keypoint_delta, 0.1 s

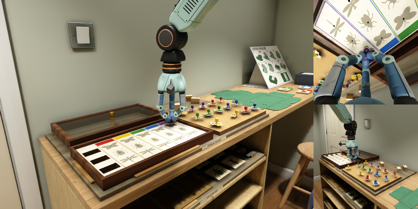R 43 230 679, -1 100 4, -81 -4 58, 5, tips 0 -9 146, 10 5 146, -10 5 146. Base. Camera 291, -1 27 96, 100 3 0

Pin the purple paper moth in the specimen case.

R500500500496501503504501497t500506497i491496495m509495495
